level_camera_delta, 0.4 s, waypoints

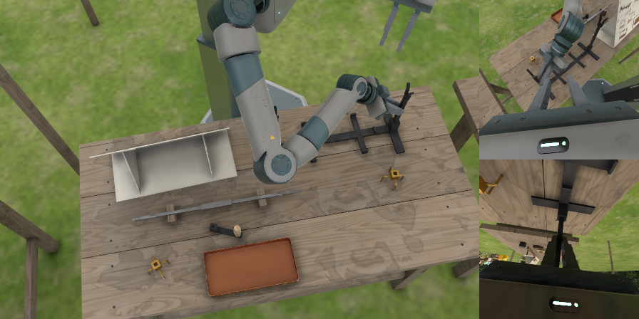R 448 1358 837, 71 70 12, -17 1 98, 13. L 397 1165 947, -31 78 -55, -90 -5 43, 42. Base. Camera 1492, -5 90 44, 100 5 0

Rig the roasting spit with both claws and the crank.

R500501500500500500524 L500500500 B500500500
